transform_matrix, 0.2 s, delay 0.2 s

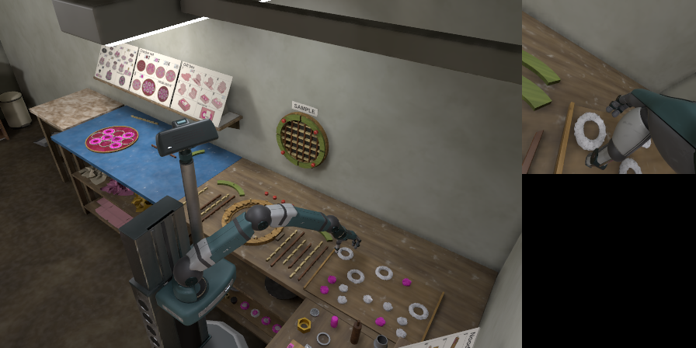R 443 621 62, 0 0 -100, 54 84 0, 81, tips 15 -1 124, 24 94 125, 6 95 125. Base. Camera 859 -599 1393, -48 65 -59, 81 59 -1
matrix: -0.842 0.540 0.001 0.443 0.540 0.842 -0.004 0.621 -0.003 -0.003 -1.000 0.062; gripper: 0.081; thumb: 0.015 -0.001 0.124; index: 0.024 0.094 0.125; middle: 0.006 0.095 0.125
base: 0.000 0.000 0.000

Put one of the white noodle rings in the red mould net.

matrix: -0.842 0.540 0.003 0.443 0.540 0.842 -0.002 0.625 -0.003 0.000 -1.000 0.053; thumb: 0.015 -0.002 0.124; index: 0.024 0.095 0.125; middle: 0.006 0.096 0.125
